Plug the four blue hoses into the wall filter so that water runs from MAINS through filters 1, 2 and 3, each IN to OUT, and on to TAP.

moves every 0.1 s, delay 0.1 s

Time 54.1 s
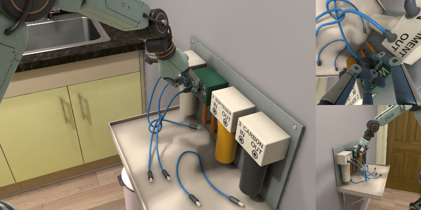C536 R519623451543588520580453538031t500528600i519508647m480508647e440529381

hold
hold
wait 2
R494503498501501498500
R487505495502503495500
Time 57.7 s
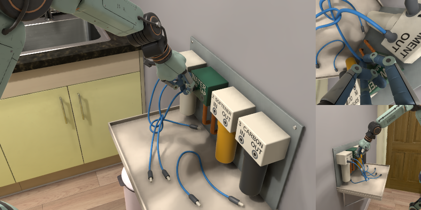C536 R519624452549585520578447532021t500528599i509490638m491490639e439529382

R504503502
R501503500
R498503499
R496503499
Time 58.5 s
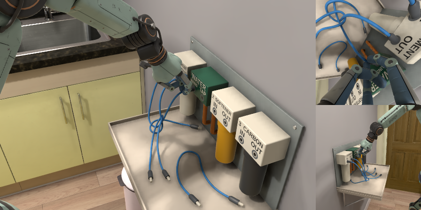C536 R516625450550584521578446532014t500528599i509501643m491501643e437527380

Rt500500501i486497492m513497493
Rm513496492
Rt500500502i507504500m493504500
Rt500500502i506504499m494504499
Ri506503499m494503499
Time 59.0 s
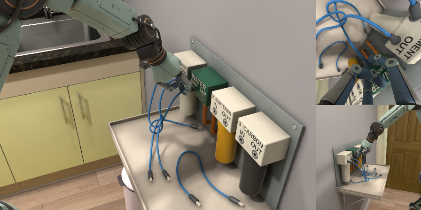C536 R516625450550584521578446532017t500528601i511502643m490502642e437527380

Rt500500498i507505500m492505501
Rt500499497i507506503m493506503
Ri504505504m496505504
Ri500503503m499503503
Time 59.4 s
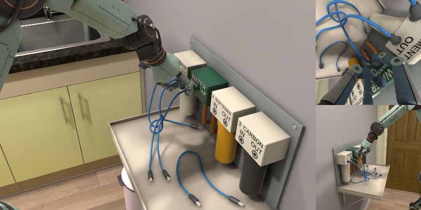C536 R516625450550584521578446532031t500527599i519509644m481509644e437527380

Ri499501502m501501502
Rt500501501i499501501
Rt500501502
hold
Rt500500502
Rt500500502
R499499499
R494495495
R488492490500501500500
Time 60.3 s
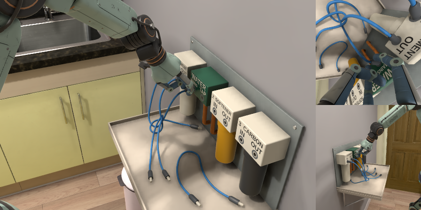C536 R515625450550584521578446532031t500528602i519511646m482510646e436526379

R484495483501507502500
R483501478501513505500
R486506479501515506500
R488509480501517506500
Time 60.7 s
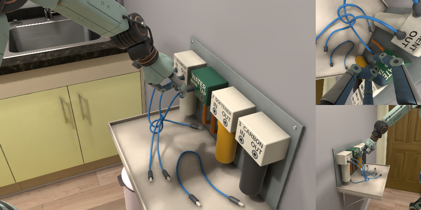C536 R509624442548586516584449521031t500528603i519511646m482510646e432523375

R488512478500517505500
R488513477500517505500
R488516475500518505500
R488519473500518504500
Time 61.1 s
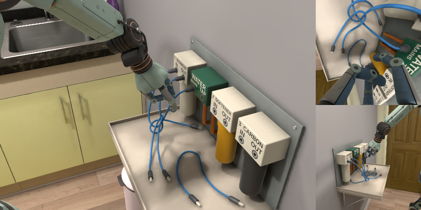C536 R504628433545589506589455501031t500528602i519511646m482510646e432522374

R487521472500517503500
R488522471500517503500
R490523470499518503500
R493523470499518503500
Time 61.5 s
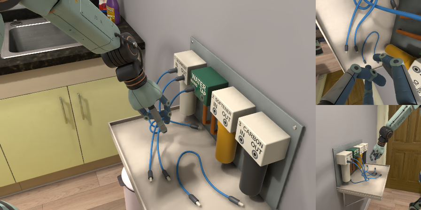C536 R499638420540592495589460477031t500528602i519511646m482510646e432523373

R497522473499518502500
R501521474499518501500
R505520475498518501500
R508518476498518501500
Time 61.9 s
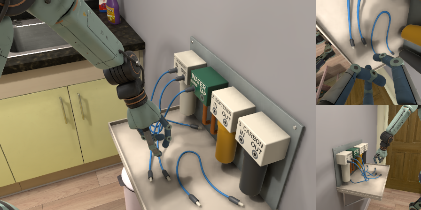C536 R497647408534593484580462454031t500528602i519511646m482510646e437525375

R513517478498518500500
R517517479498517499500
R524517478498515499500
R530517478498513499500
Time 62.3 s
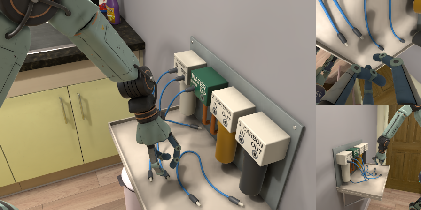C536 R503655397528592473565461435031t500528602i519511646m482510646e445530377

R530514482498508499500
R528510486499504499500
R521506491
R516504494
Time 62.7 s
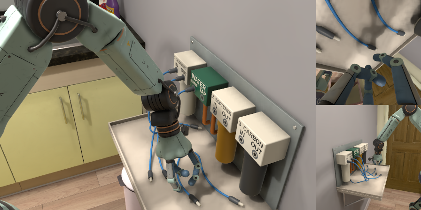C536 R517662389524591467555459427031t500528603i519511646m482510646e456539377

R509502497
R503501499
hold
hold
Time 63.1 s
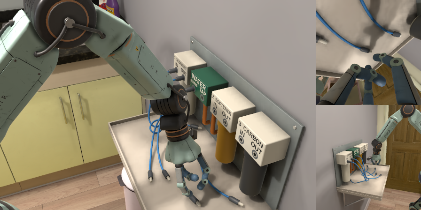C536 R520663387525591467555459427031t500528602i519511646m482510646e457540377

hold
hold
hold
R500507504
R500514507501501501500
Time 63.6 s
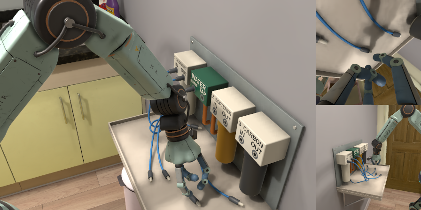C536 R520663388525591467555459427031t500528602i519511646m482510646e457540377

R500518507502501501500
R500519505502501501500
R500516503
R500512501
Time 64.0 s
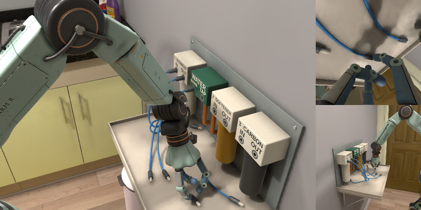C536 R520670390523592469555461426031t500528602i519511646m482510646e460544380

R500506500
R500502500
hold
hold
Ri494496501m506497501
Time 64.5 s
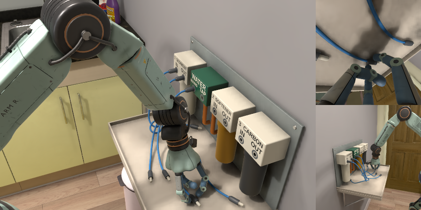C536 R520673391523592469555461426031t500528602i519511646m482510646e462547381

hold
Ri494496501m506497501
Ri493496499m507496499
Ri492496498m509495498
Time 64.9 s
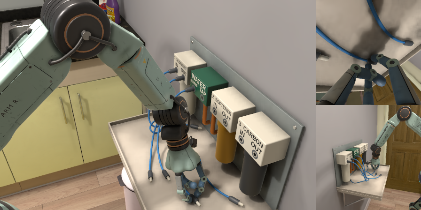C536 R520673391523592469554461426023t500528602i513507648m487507648e462546381

Ri490496497m510495497
Ri489496496m512495495
Ri487496495m515495493
Ri485496493
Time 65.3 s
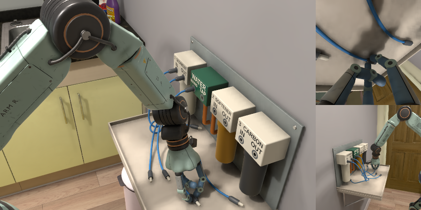C536 R520673390523592469554461426021t500528603i512506648m487506649e462546381

Ri484496492m516496492
hold
hold
R494493499
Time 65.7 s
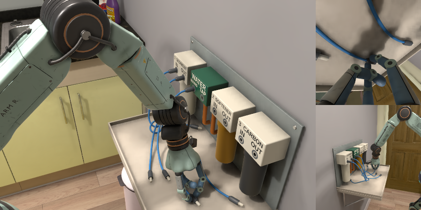C536 R520673390523592469554461426021t500528602i512506648m487506649e462546381

R487485496
R477477494500498500500
R468473492500495501500
R461472491499491502500
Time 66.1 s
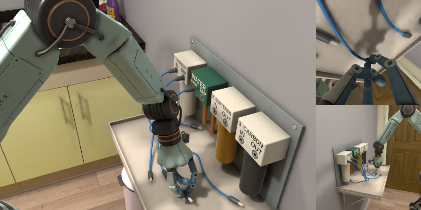C536 R511664388524592470557461428020t500528602i512505648m488505648e453536377

R458474490498488502500
R458475491498485502500
R459476492498483503500
R460477493497482503500
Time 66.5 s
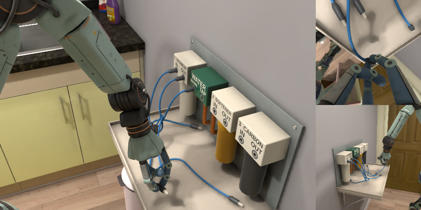C536 R492653384528592473573461443020t500528602i512505648m488505648e437523369

R463478494497482503500
R468478496498482503500
R473477497499482502500
R480478499500483502500
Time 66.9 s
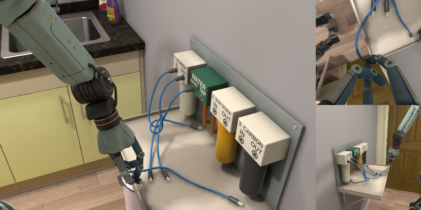C536 R479644382532592478585462464020t500528602i512505648m488505648e425517361

R485479501500482502500
R491479503500482502500
R497480504501482501500
R502482505502482500500
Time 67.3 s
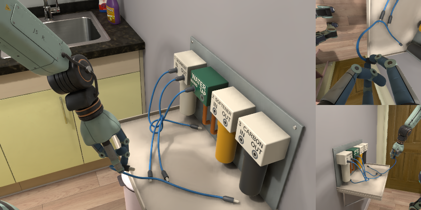C536 R474634383535593489593464491020t500528602i512505648m488505648e410512348

R507483506502482500500
R512484508502482500500
R517486509503482500500
R525488511503482499500
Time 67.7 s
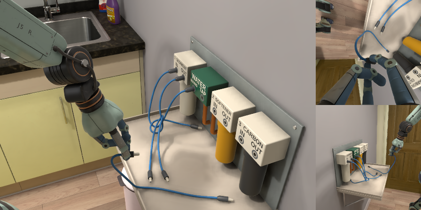C536 R477627386537593501592463512020t500528603i512505648m488505648e405511344

R532490512503483498500
R540492514502486498500
R547493516502489498500
R549496517501494498500
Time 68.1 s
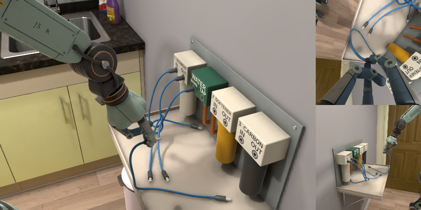C536 R495622394537592514586460533020t500528602i512505648m488505648e413512350

R549498517500497499500
R548500516
R544502515
R539503513
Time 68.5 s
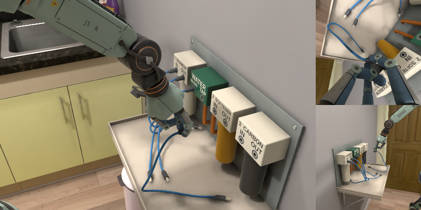C536 R514622400537592515585460535020t500528602i512505648m488505648e425516356

R532503511
R524503509
R516503506
R508501503
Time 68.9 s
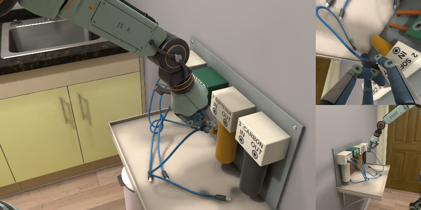C536 R527623405537592515585460535020t500528602i512505648m488505648e436521361

R503500501
hold
hold
hold
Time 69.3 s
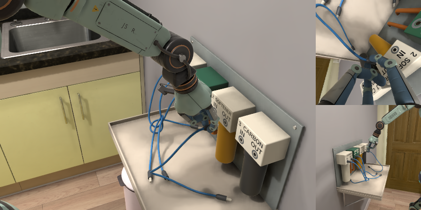C536 R528624406537592515585460535020t500528602i512505648m488505648e438522362

hold
hold
hold
hold
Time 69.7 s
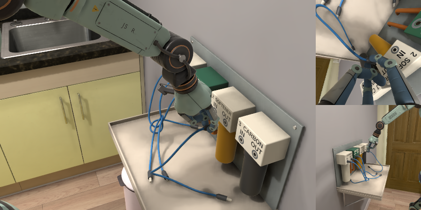C536 R528624406537592515585460535020t500528603i512505648m488505648e438522362

R505500501
R510499502500499500500
R511500503500498500500
R509500503
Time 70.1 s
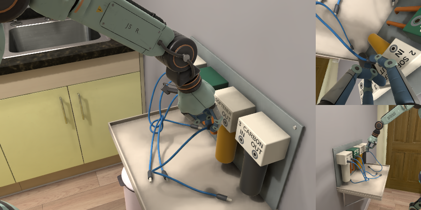C536 R531623406537592516584460536020t500528602i512505648m488505648e440523363

R506500502
R503500501
R502500500
R503500500
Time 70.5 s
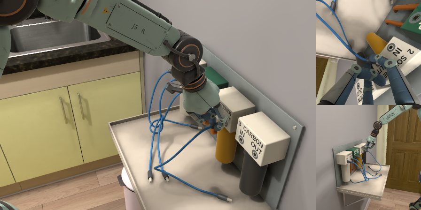C536 R533623407537592516584460537020t500528602i512505648m488505648e442524363

R502500501
hold
hold
hold
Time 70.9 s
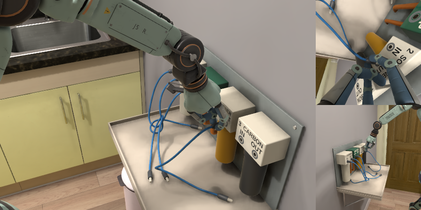C536 R534623407537592516584460537020t500528602i512504648m488504648e442524364

R504500501
R507500502
R508500503
R508500503
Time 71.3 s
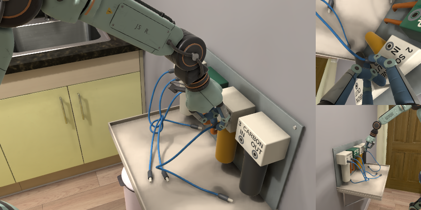C536 R535623408537592516584460537019t500528602i511501647m487502647e443525364

R506501503
hold
R503501501
hold
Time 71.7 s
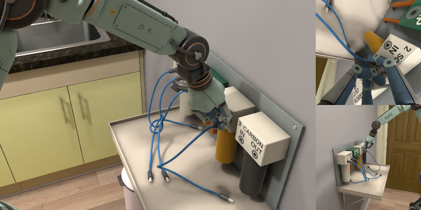C536 R536623408537592516584460537019t500528603i511500646m487500647e444526365

hold
hold
hold
Rt500500498i506504500m494504500
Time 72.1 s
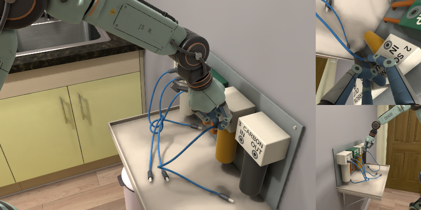C536 R536623408537592516584460537019t500528602i511500646m487500647e444526365

hold
Rt500500499
Rt500500501i506504499m493504500
Rt500500502i505506500m497505500
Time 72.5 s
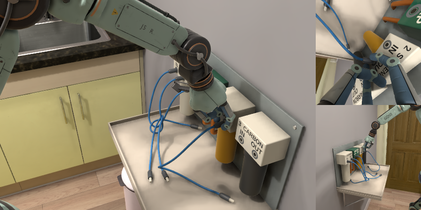C536 R537624409537592516584460537026t500528601i517503646m482504647e445526365

Rt500500501i502506501m499505500
Rt500499498i500505501m502504500
Rt500499497m502503500
Ri499501500
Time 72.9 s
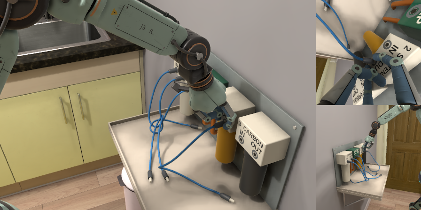C536 R537623409537591516584460537031t500528600i519510646m481510647e445526365

Rt500500499
hold
Rt500500501
R499500500501500499500t500500502
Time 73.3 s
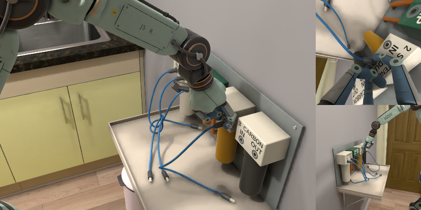C536 R537623409537591516584460537031t500528599i519510646m482510647e445526365

R494502498502501496500t500501502
R488504495504501492500t500501502
R485505494504501490500
R487504495503501492500
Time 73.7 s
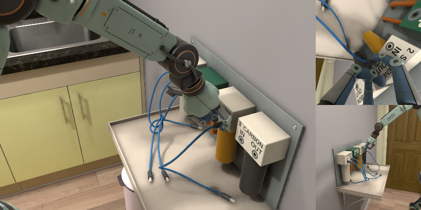C536 R533625407547586519580450533031t500529602i519510646m482511647e439523362

R493502498502500495500
R498501500501500498500
hold
hold
